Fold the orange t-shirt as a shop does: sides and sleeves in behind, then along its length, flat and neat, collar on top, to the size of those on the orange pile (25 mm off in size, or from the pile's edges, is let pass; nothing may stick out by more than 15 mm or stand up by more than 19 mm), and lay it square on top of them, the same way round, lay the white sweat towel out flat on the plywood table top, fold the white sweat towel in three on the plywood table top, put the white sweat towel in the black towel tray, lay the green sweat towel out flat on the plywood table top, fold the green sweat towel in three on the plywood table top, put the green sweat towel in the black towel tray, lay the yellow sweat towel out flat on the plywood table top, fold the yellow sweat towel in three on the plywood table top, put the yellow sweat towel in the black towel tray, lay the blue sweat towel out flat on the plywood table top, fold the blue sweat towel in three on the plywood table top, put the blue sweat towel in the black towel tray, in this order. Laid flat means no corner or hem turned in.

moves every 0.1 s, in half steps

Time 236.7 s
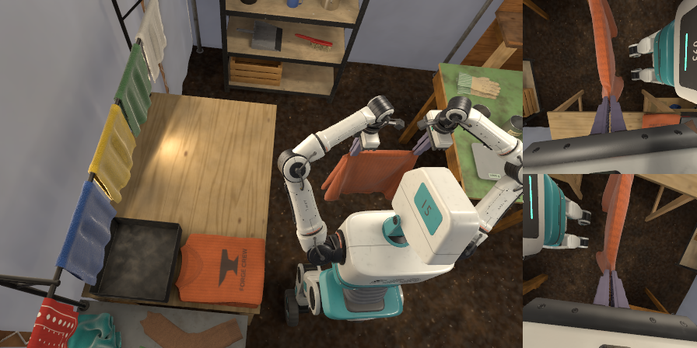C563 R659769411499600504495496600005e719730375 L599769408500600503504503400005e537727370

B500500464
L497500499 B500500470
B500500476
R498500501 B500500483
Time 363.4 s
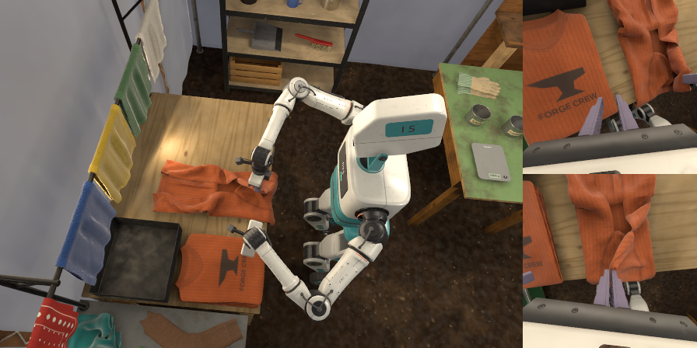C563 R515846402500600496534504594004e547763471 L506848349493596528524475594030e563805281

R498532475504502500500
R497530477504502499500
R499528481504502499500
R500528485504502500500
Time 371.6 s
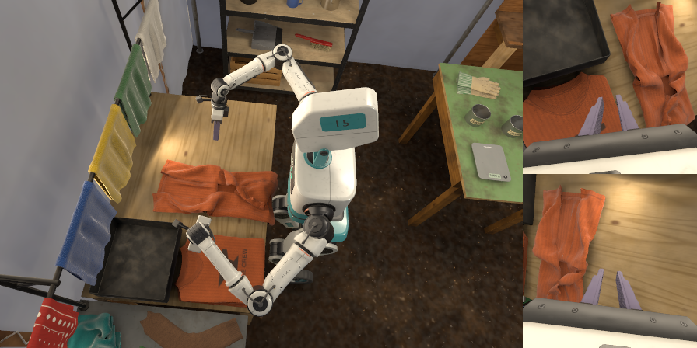C563 R465848470490596472503528596030e536775528 L459848352493596528525475593030e516805284

hold
R489500494501500502500 L490500506499498503500
R477500490502500506500 L478500515498498505500
R469502487503500507500 L470502521499498507500
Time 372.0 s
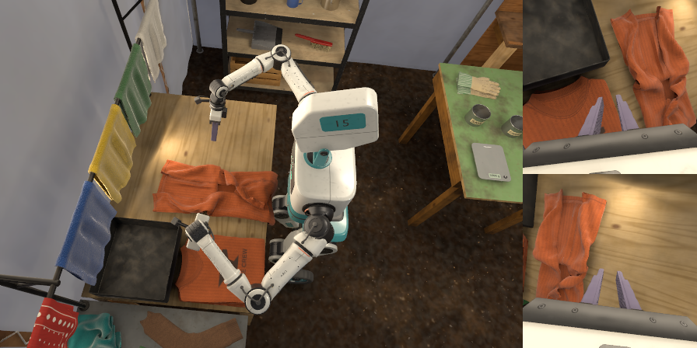C563 R462848469488596473502527596030e534775527 L456848354491596527525476594030e514806285

R466502486503502507500 L467502520499496507500
R464502485505502507500 L466502522499496507500
R460504482506500509497 L464502523499496507497
R458506482504500509500 L463504526497496510500
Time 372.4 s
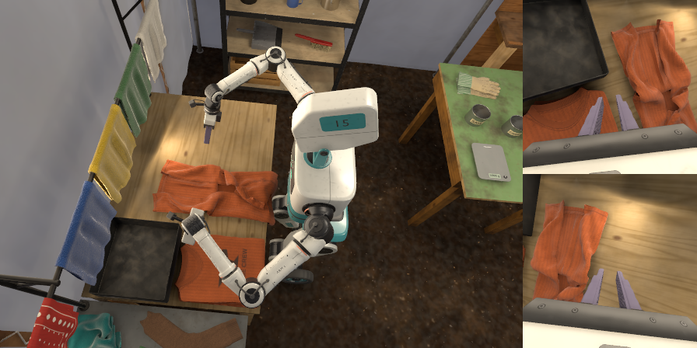C563 R454849465483596477501524597030e528774523 L448848359485596525523478595030e510806290

R458506480504502509500 L461506527497496510500
R455506479504502511500 L458508530498496512500
R454508478505500513500 L456508529498494512500
R454508478505500513500 L456508531496494512500
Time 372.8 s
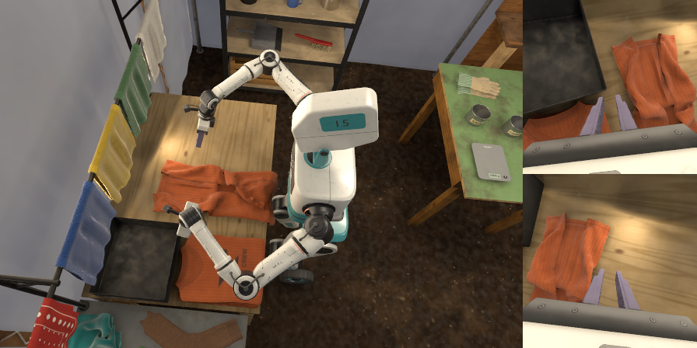C563 R444850461475595480500520598027e522774518 L439850365477595523521482596027e505807296

R454510478504502511500 L457508532496494512500
R452512476504502511500e470494469 L457510532496494512497
R452512476505502513497e469496467 L455512533498496512500
R452510476505500513500 L455514533498496512500
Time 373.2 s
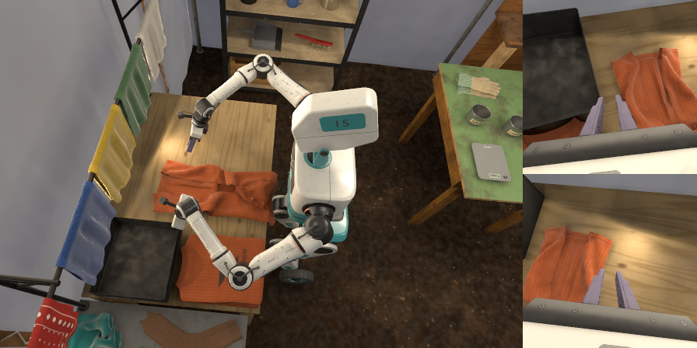C563 R434853455467593484499517599027e515774512 L429853372468593520519486597027e500808304

R453512476505502513500 L455514533496494512500
R453514474507502512500 L456514535496492512500
R452516472509504511500 L457514537496492512500
R451518470507504512500 L457518537496492512500
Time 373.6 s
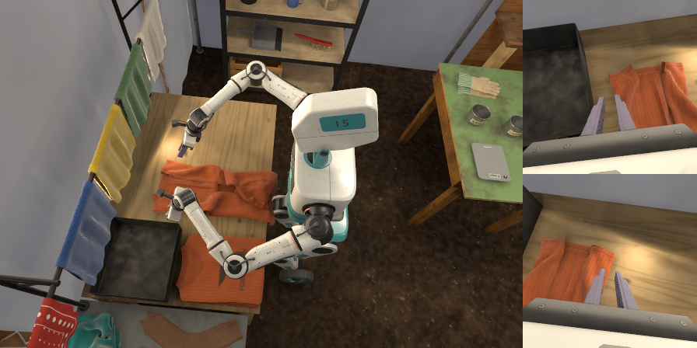C563 R423856449458590490500511599024e509775503 L420856380460590515515490598024e496809313

R453520469507504512500 L455520538496494512500
R457524474506504510500 L459522536496494512500
R460524475506502510500 L463522532496492510497
R466524479506502510497 L470526527496492510500
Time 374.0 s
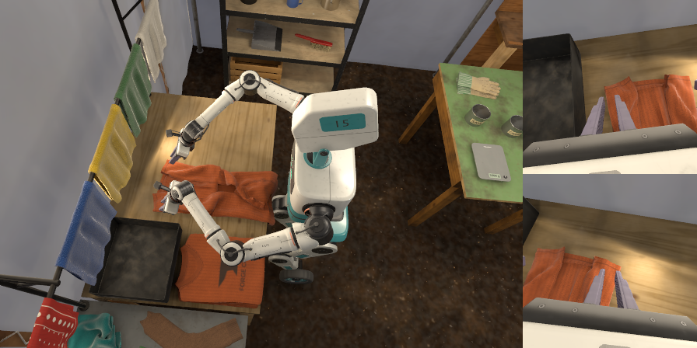C563 R414861444452587495501506600024e503779493 L411861387452587509510495599024e493810324

R472524483506504510500 L474526521496494510500
R478528489506504509500 L479528513497496510500
R483528494506502509500 L484528509497496508500
R488530498505502507500 L489530504498496505500
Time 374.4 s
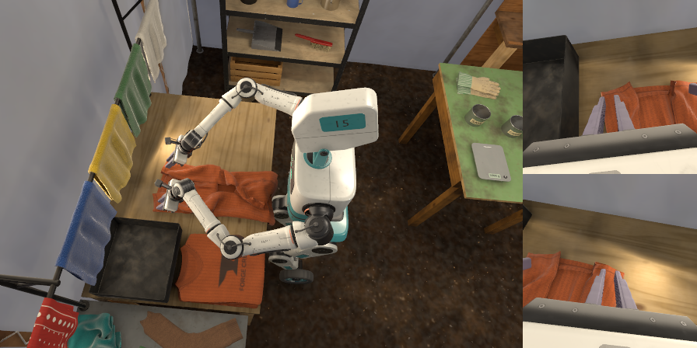C563 R409867442446584500503502600021e500782487 L407867390447584505507498600021e493812330

R493532499504502505500 L493532505498498505500
R493532499503502503500 L494532500498498505500
R496530500503502503500 L496530501497498503500
R497518499 L496518501
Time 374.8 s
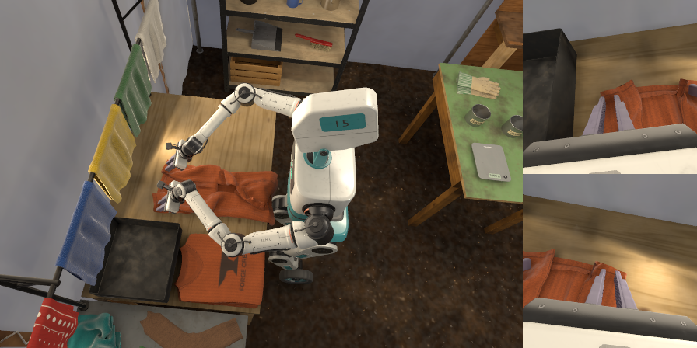C563 R408874441444583503505500600021e498786484 L406873391444583503505500600021e494815333

hold
hold
hold
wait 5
R494502500e498496494 L496504500501500502500
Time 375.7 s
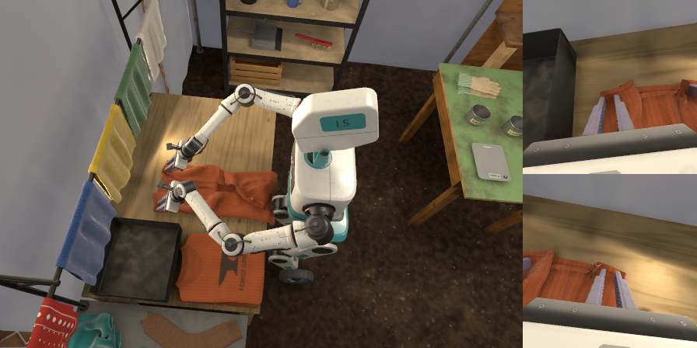C563 R408874441444583503505500600021e498787483 L406873391444583503505500600021e494815333

R487502501499500503500 L489504500
R483502500500500504500 L482504499500500504500
R481502501500500504500 L478502500500500504500
R478500500500500506500 L478502500500500504500
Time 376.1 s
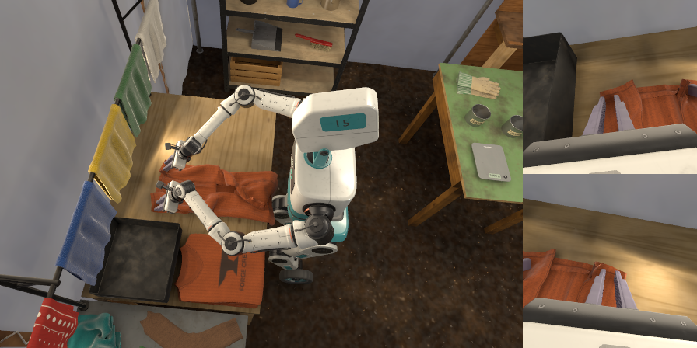C563 R405874442442581503505500600021e498787482 L403873391442581503505500600021e494815334

R477502501500500506500 L477502501500500506500
R475502502500500506500 L476504499500500506500
R475502502500500506500 L474504500500500506500
R475502502500500506500 L474502500500500506500
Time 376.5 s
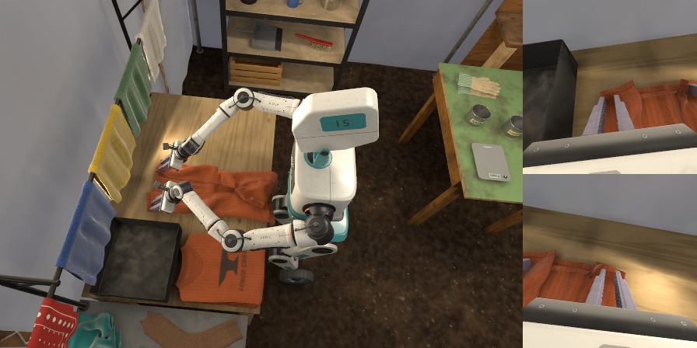C563 R400874442438579503505500600021e497789480 L398873391438578503505500600021e493815337

R475502502500500506500 L475504502500500506500
R475502502500500506500 L474504500500500506500
R475502502500500506500 L474504500500500504500
R477502501500500506500 L477504501500500504500
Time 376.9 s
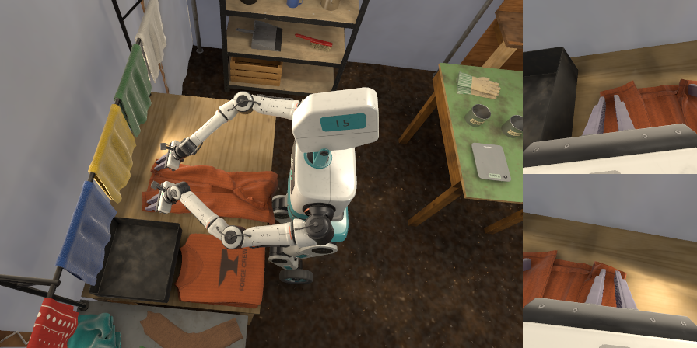C563 R395873442435576503505500600021e497792477 L392873391435576504505500600021e493814340

R479502502 L478504500500500504500
R482502503500500504500 L480504499500500504500
R486502502 L485504500500500504500
R491502499501500502500 L491504499
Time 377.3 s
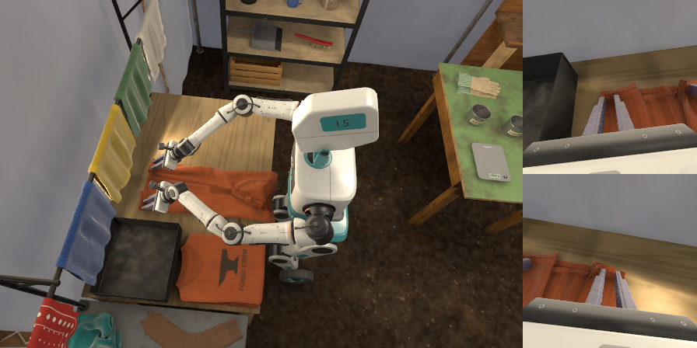C563 R391873442432574503505501600021e497794475 L389873392432573504505500600021e493814343

hold
hold
hold
hold
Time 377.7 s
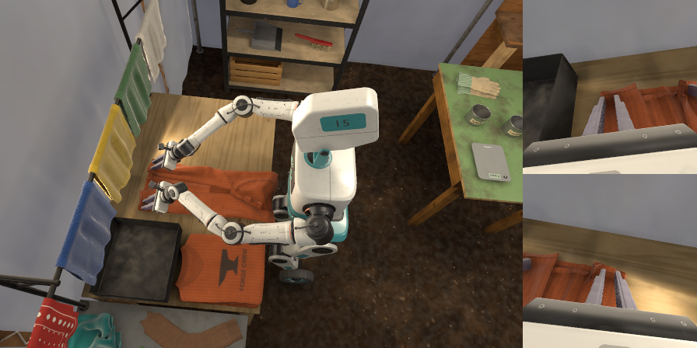C563 R391873442432573503505500600021e496794474 L388873392432573504505500600021e493814343

hold
hold
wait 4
R500488500 L499490496499500498500
R501474502501498497503 L500476496499502496503
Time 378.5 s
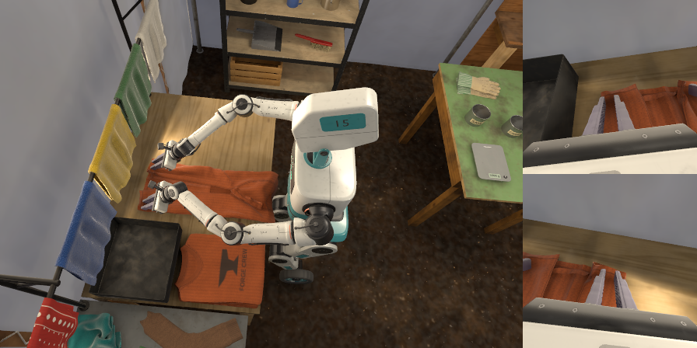C563 R391872442432573503505500600021e496793475 L388872391433574504506500600021e493814343

R501464504501496497500 L501466497499504496500
R505464502500496496504 L504464499499504496504
R507470501502494495500 L504468499497506497500
R508476499504490494504 L507476497496508495504
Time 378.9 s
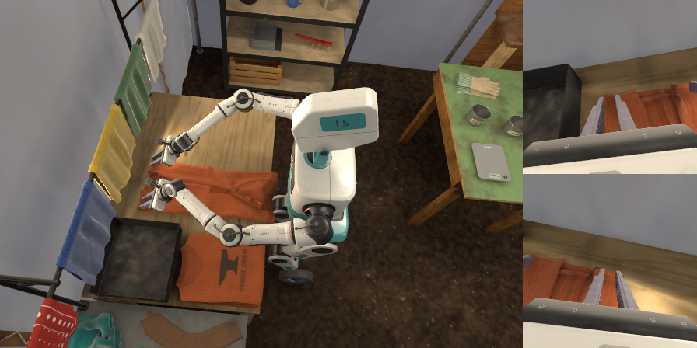C563 R392865443435576501500498600029e497788478 L389865391435576505510502599029e492810341

R510482498504486494500 L512482497495512493500
R514484498505484491505 L514484498494518491505
R519484499505482491500 L519486499492520490500
R523484497506480489504 L522486495492520490504
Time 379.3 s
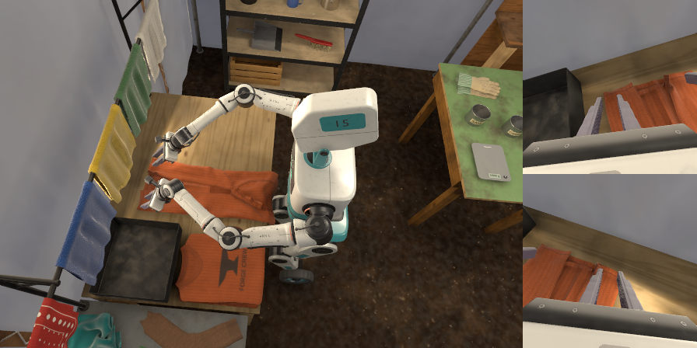C563 R396861442439579496487495599038e498785481 L393861390441580509523506597038e491808337

R527486498506478489500 L529486497494520490500
R533486495506478489505 L533486495494522490505
R538488498506478489500 L537486496492524490500
R541488494508476488506e511478522 L540488497491524489506
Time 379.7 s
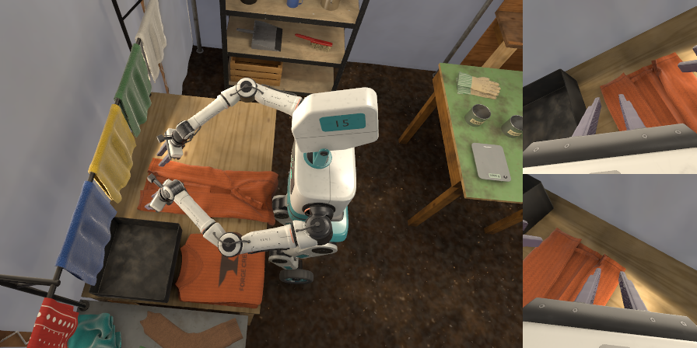C563 R403858442447584491470492595049e499782486 L400858390448584514540509591049e491806331

R543490494508476488500 L544490497491522489500
R545492495508476488505 L546490497491524489505
R548492496508476488500 L548494496491526489500
R549494493507474486506 L549494498491526489506
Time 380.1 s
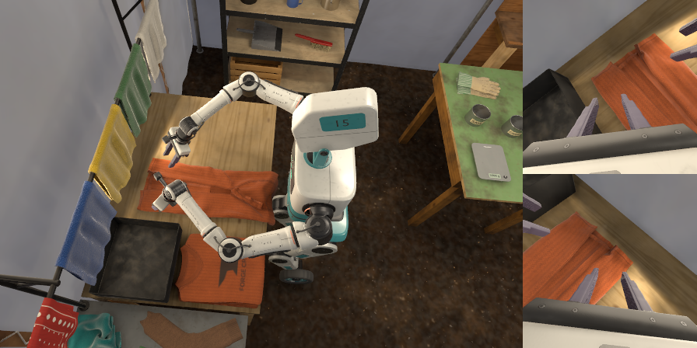C563 R413856440457589488452489587060e501778491 L410856389458589517557511582060e492804325

R547498494507474486500 L548496496490524487500
R545498495508474488506 L546498497490526487506
R545498495507474491500 L544500497494528490500
R545500493503472492507 L545500499497528493507
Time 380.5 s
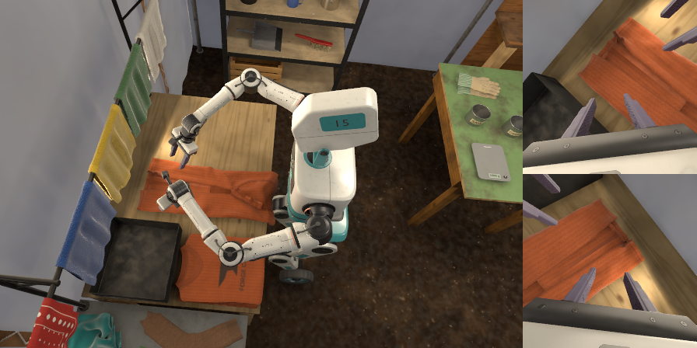C563 R423855439467593485435489575073e503777494 L420856388469593519573511568073e492803322

R546502490501470493500 L546502501498528494500
R546504490501470493506 L546502501498530494506
R546504490501470493500 L548502500498530494500
R547504488501470493507 L548502502498530494507
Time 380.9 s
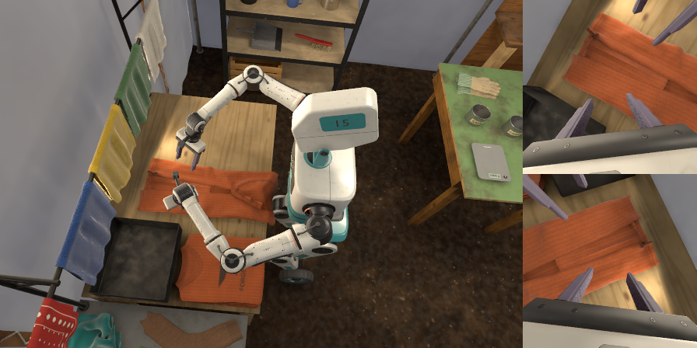C563 R433856437475595479419492558086e505777499 L431856388477594523586509550086e494804316

R547504488502472495500 L546504503497528493500
R546504490502472495506 L546506503497528493506
R545504488500472494500 L545506504498528494500
R545504488500472494506e506498509 L545506504498528494506
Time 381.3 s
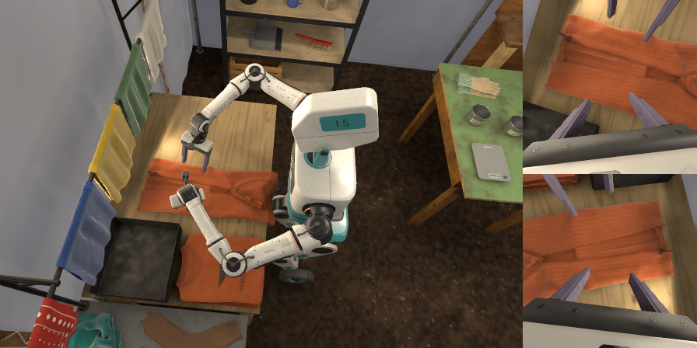C563 R443857434484596476408494540098e507778502 L440857389486596525595506530098e495804313

R543506489502472495500 L545506504498528494500
R540506488502474495505 L545506504500526494505
R540508488502476495500 L543506504500526494500
R539508491500476496503 L538508504498524494503
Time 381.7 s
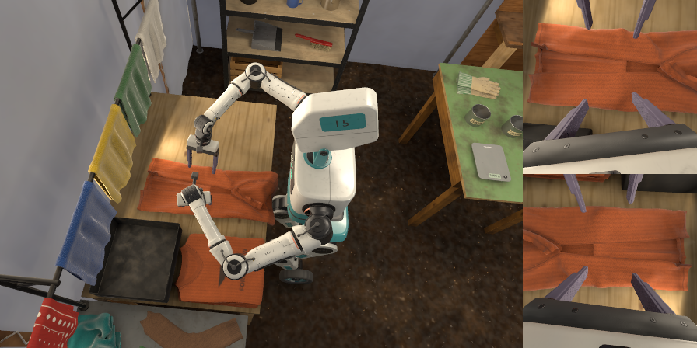C563 R452858432492596475402497521106e508778503 L450858390495596526599502511106e496805312

R539510491500478496500 L538512504499520496500
R537516491499484496500 L541516505501516497500
R539524491499488498500 L541524505501512497500
R536532492499490498500 L536530505501510497500
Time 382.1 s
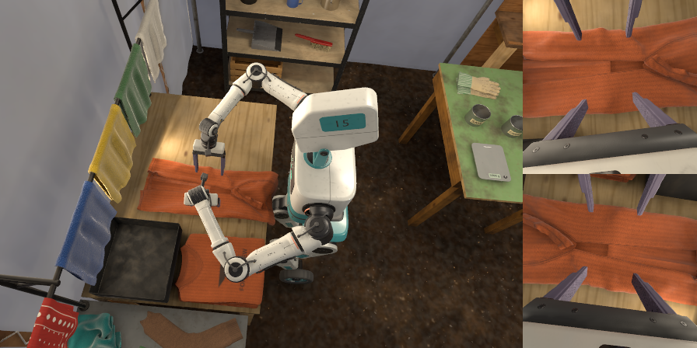C563 R461863430497596474400499509106e509780504 L459863391500596527600500499106e497807310

R526536494499492498500 L525534503502508499500
R514536497497494499503 L513536501502506499500
R506534498 L504534500
R501534502 L503534501
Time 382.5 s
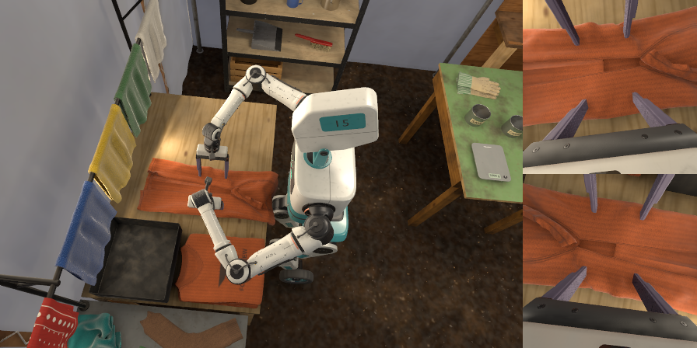C563 R463870429498596472400500505109e509784505 L461870391501596527600500496106e499811309

R500534500 L501534502
R500530500 L500530500
R500518500500500500497 L499518498
hold
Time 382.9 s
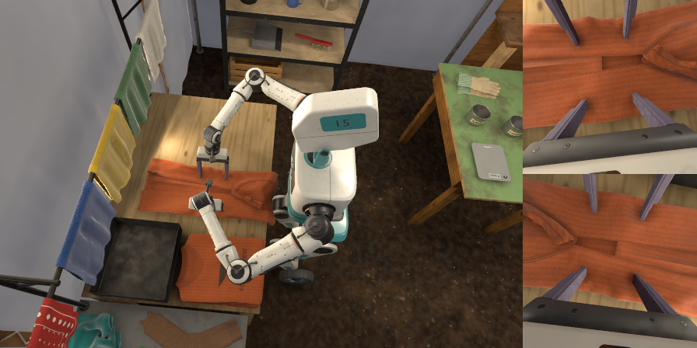C563 R463875429498596472400500505109e508786504 L461875391501596528600500495106e500813309

hold
R500506500500500500496 L500506500
R500506500500500500509
hold
L500506500499500498503
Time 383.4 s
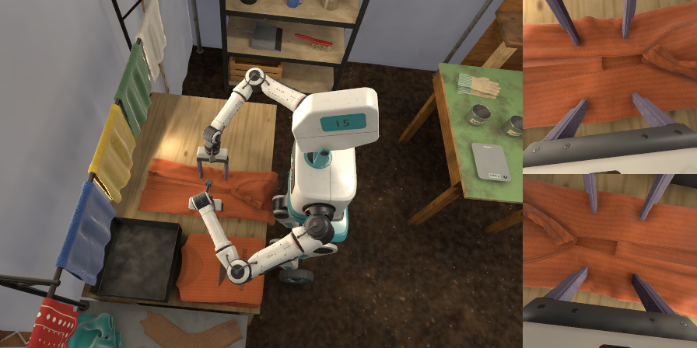C563 R463875429498596472400500505105e508787504 L461875391501596528600500495106e500813309

hold
L500506500500500500503
hold
L499506498500500500497
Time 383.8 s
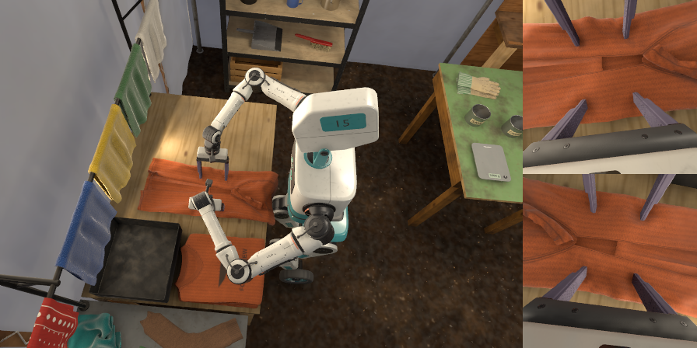C563 R463875429498596472400500505108e508787504 L461875391501596528600500495109e500813309

hold
hold
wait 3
R500504504 L500506496497500499503
R501504508 L500506494
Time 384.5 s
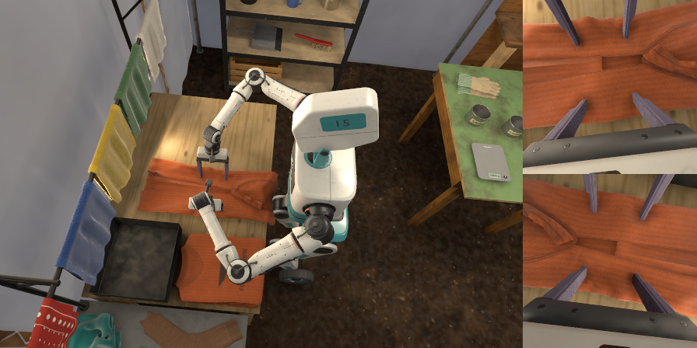C563 R463875430498596472400500505108e509787505 L461875391501596528600500495106e500813309

R500506511 L500506489
R501504513 L499506487500500500497
R500504515502500499500 L498506486
R500504517e502494506 L500506485
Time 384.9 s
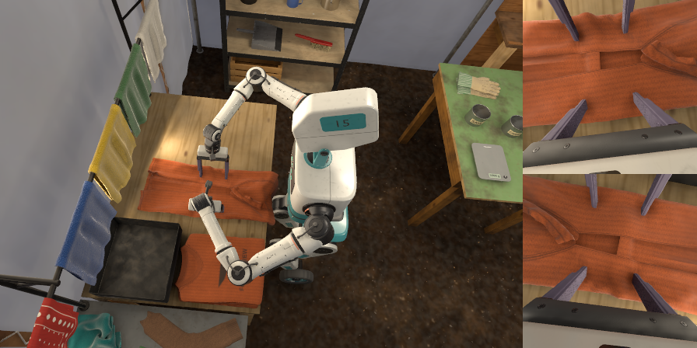C563 R463875432499596472400500505108e510787506 L461875390501596528600500495109e501813308

R501504519e506494509 L500506483497500499509
R501504519e506498510 L500506483
R501504519e506500510 L500506483
R500504517 L500506483
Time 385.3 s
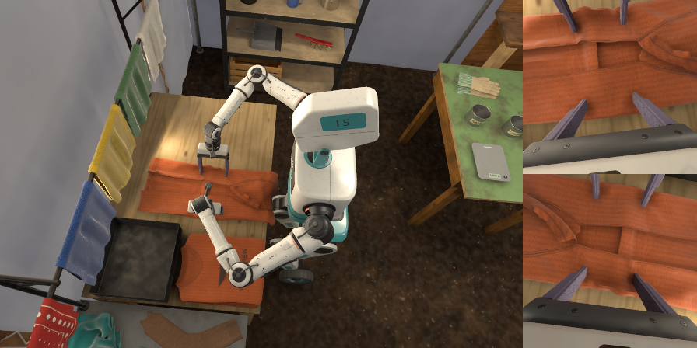C563 R464875435498596472400500505108e511786508 L461875387501596528600500495108e501813306

R500504517 L498506484
R502504514 L498506486
R502504514 L498506486
R501504513 L499506487
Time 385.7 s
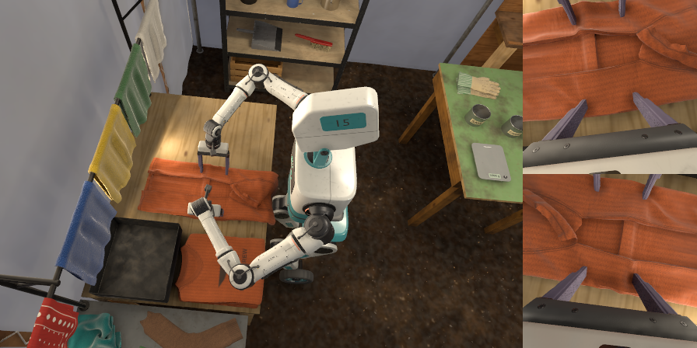C563 R464875437498596472400500505108e512786509 L461875385501596528600500495108e502813304

hold
hold
L500506494
hold
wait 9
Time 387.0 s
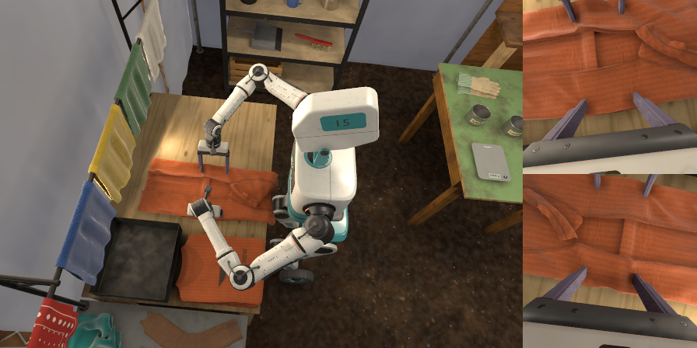C563 R464875438498596472400500505108e512786510 L461875384501596528600500495108e502812304

R501486502 L500488496
R501470502502498499500 L501472497
R499460498 L501460502
R499460498503500501496 L499460503500498500496
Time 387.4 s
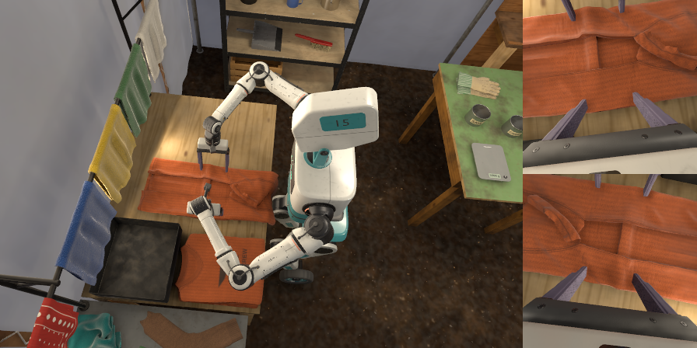C563 R464868438499596473400500505108e513784510 L461868384501596527600500495108e502810304

R497468499503506501500 L496468501501494502500
R496476500501512502491 L496478500501488502491
R490482502499518503500 L489482500501482504500
R484484504500522504494 L483482500501478504485
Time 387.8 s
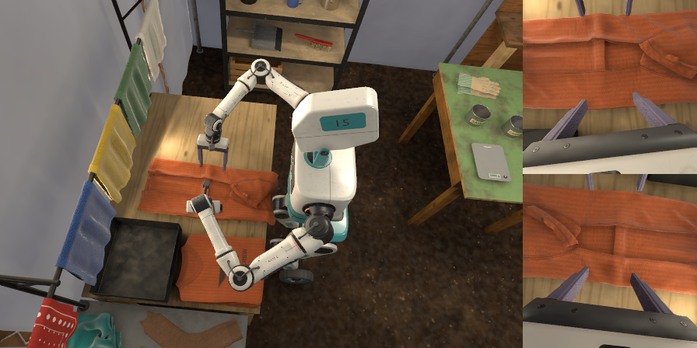C563 R462863438494596474401498515093e514780511 L459863384497596528600502506108e501808303

R475484508500524504500 L475482502500476504500
R467484509499524507493 L468484502500474504478
R460484512499526507500e498484494 L460486501500474506500
R453486512500528506493 L454486499502474506484
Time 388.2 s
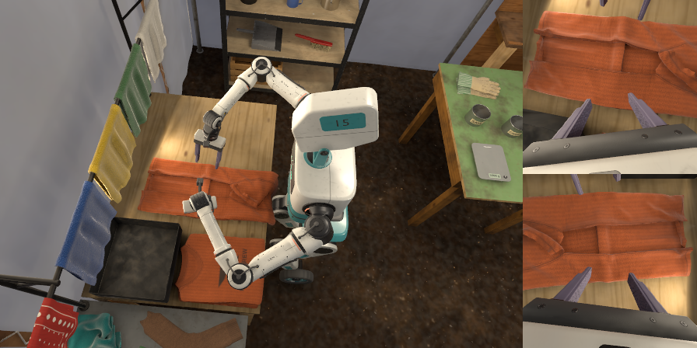C563 R454860440485596475406494534079e514778511 L452860385488596526597506525080e500807304

R447486513500528506500 L448488499502472506500
R444490516500528506493 L444490501500472506493
R441492515499528507500 L440492501501472508500
R441494513499530507493 L440494501501470508492
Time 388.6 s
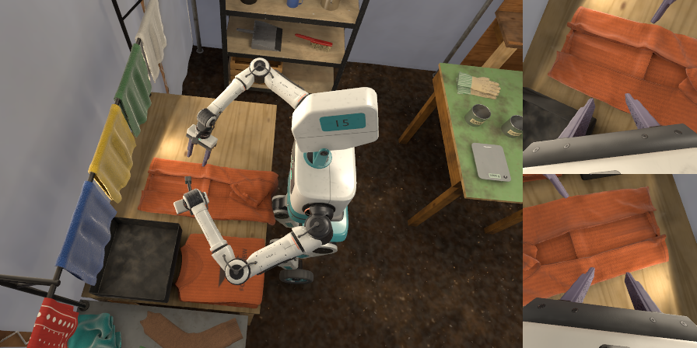C563 R442858444476595479416490553065e512777508 L439858384478595524589509545065e498806308

R442494512499530507500 L442496500500468506500
R446496511499530507495 L444496501502470506495
R449500512495530509500 L446498500506472509500
R452502509491528510495 L450500499510472509495
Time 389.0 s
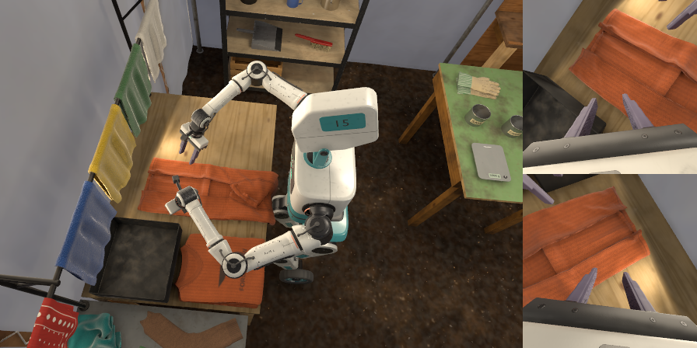C563 R430857446466593483431488571055e509777505 L427857385469593521576512564055e496805313

R452502509489528511500 L452502498513472510500
R453502506489528511495 L450504499513472510495
R453502506489526511500 L451504501511472511500
R453504506491526510495 L452504500510472509495
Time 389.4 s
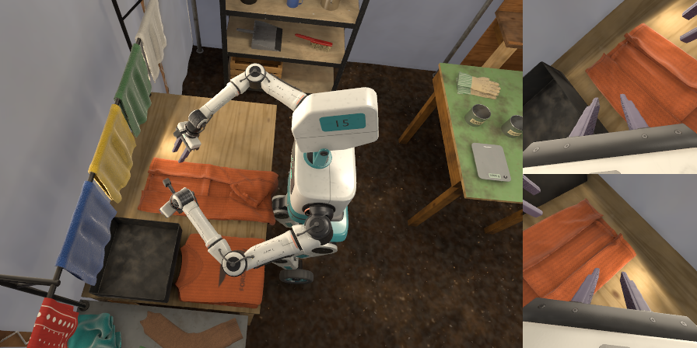C563 R420857447456588483448490585045e508779503 L417858384458588521560510580045e495807315

R455506505491526510500e489502483 L452504500512474508500
R455506505489526511496 L452506500512474508496
R455504507489526511500 L454508497510474509500
R457508506490524508495 L457508500510476509496
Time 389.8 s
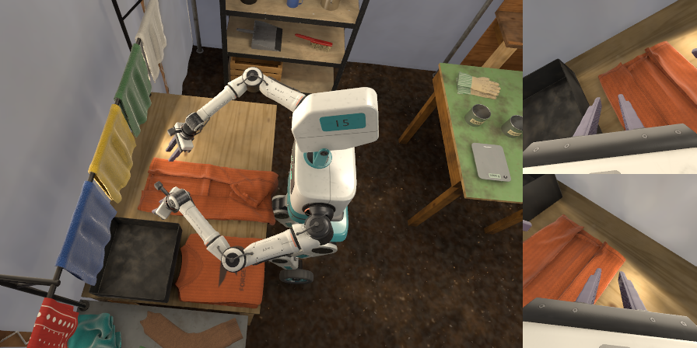C563 R410859449447584486466494594036e506781500 L407859384449584519543506590037e495809319

R458508504490524508500 L457508500510476509500
R460508503490524508496 L459508499510478509496
R461508505493522509500 L461508499509478507500
R464510506493520509500 L461508499509478507497
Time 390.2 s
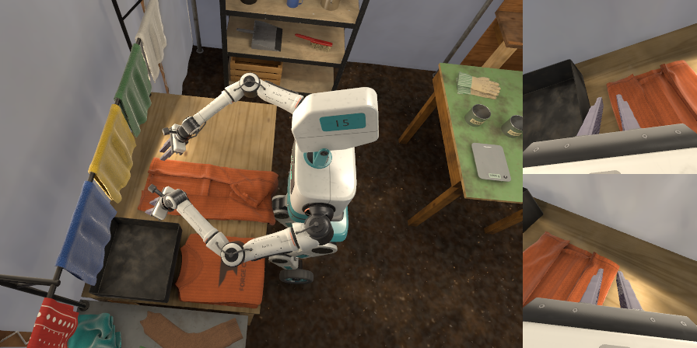C563 R402861449440580491483498598032e503784495 L398861384442580516526500596030e494811324

R465510505492518507500 L463510500507482508500
R467510505492516507497 L465512499507484508500
R468516502494514507500 L467516498507486506500
R471522503494510507500 L470522499507490506500
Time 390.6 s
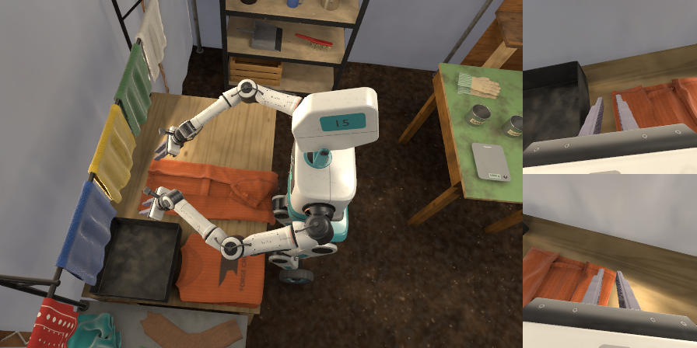C563 R395864450436576494494503600029e501788490 L390864384437576513515496599030e493812330

R473528502493508505500 L472526500507492506500
R477526503493506505500 L478526498506494504500
R487514499 L487516499
R496504500
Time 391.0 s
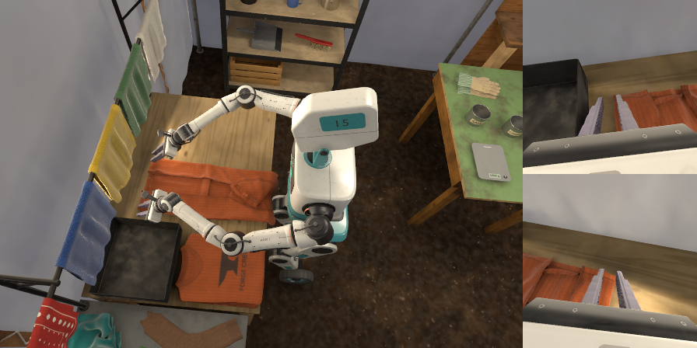C563 R391868451434574493497507600029e500793486 L386869383435575513512493599030e493814334

R500498500501500502500
R501500502
L500500500
hold
R501500502 L501496502
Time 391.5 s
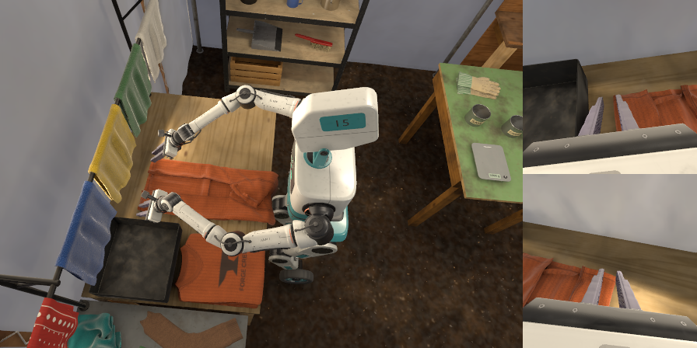C563 R391868451433574493497507600029e500793486 L386869383435574513512493599030e493814334

R501500504 L500492506
R504502505 L501488508
R504504505 L504488509501500502500
R505504507498502501500 L504490511
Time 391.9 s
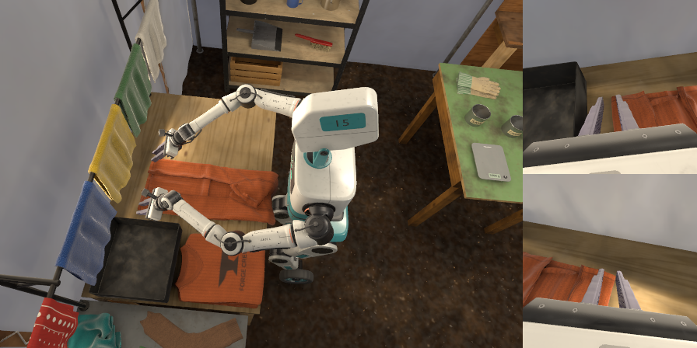C563 R391869452433574493497507600029e500793487 L386866385434574513512493599030e493813334

R505506507 L505492513
R504508505 L503490514
R505510502499500498500 L503492514502498499500
R504510500 L504494516
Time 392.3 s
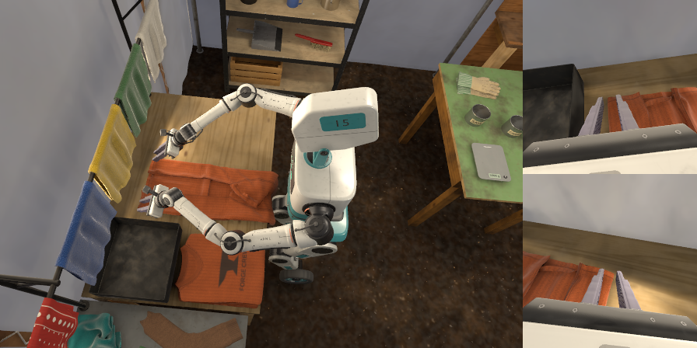C563 R393870453433574493498508600029e501794489 L387865388434574513511492599030e493813335

R502510499 L502496516
R502510499 L502498514
R502512499 L503500512
R502512499 L503498512
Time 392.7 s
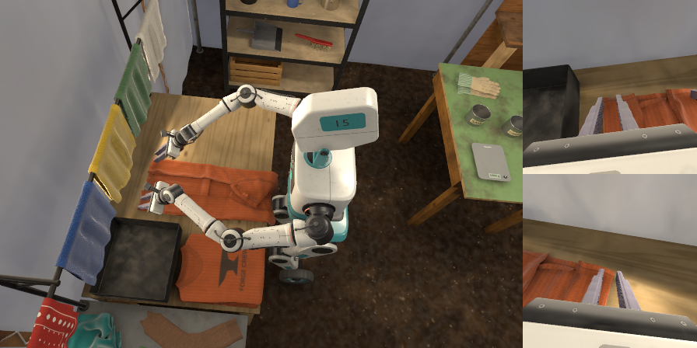C563 R393872453433574493498508600029e501795489 L388864391434574513511492599030e493812337

R502512499 L502498510
hold
hold
hold
hold
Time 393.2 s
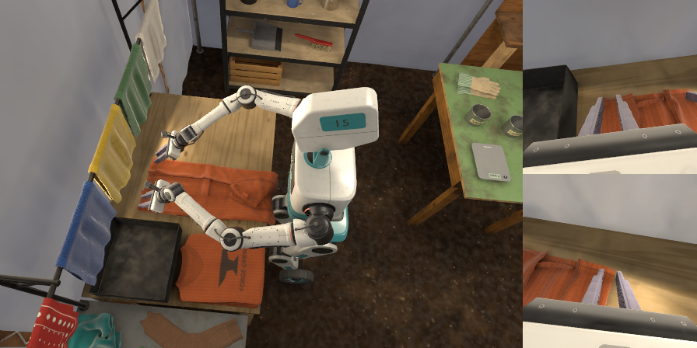C563 R393874452433574493498508600029e501796488 L388864392434574513511492599030e492812338

R500500500500500500494
R501500497500500500490
R500500496
R500502494500500500494
